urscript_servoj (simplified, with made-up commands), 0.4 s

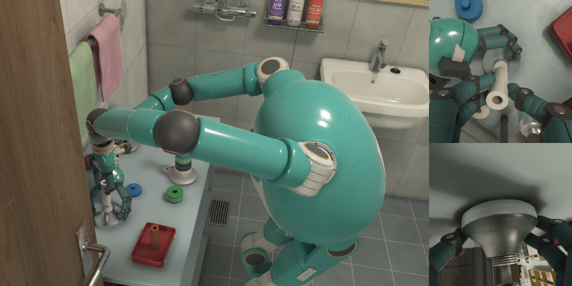R joints 88 34 -68 65 112 -51 -142, 585 66 781, -2 71 -70, -100 6 8, 73, tips 0 -48 145, 12 48 146, -12 36 146. L joints 136 41 -120 78 -54 61 170, 582 69 896, 4 -4 -100, -51 86 -6, 11, tips 0 15 145, 12 -14 146, -12 -14 147. Torso joints 408. Base. Camera 361 991 1766, -7 -79 -60, -100 4 6
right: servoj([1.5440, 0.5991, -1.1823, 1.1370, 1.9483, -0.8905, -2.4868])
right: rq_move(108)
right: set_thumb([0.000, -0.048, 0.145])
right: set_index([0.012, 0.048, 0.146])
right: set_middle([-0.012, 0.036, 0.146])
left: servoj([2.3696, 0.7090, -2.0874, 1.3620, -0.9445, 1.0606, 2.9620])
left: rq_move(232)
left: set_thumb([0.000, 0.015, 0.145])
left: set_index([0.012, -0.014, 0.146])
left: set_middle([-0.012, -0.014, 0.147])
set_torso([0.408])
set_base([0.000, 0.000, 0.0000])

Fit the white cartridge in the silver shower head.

right: servoj([1.5460, 0.5970, -1.1882, 1.1355, 1.9411, -0.8887, -2.4829])
right: rq_move(138)
right: set_thumb([0.000, -0.011, 0.139])
right: set_index([0.012, 0.019, 0.141])
right: set_middle([-0.012, 0.006, 0.138])
left: servoj([2.3374, 0.6953, -2.0969, 1.3610, -0.9603, 1.0261, 2.9674])
left: rq_move(254)
left: set_thumb([0.000, -0.008, 0.134])
left: set_index([0.012, 0.005, 0.138])
left: set_middle([-0.012, 0.006, 0.137])
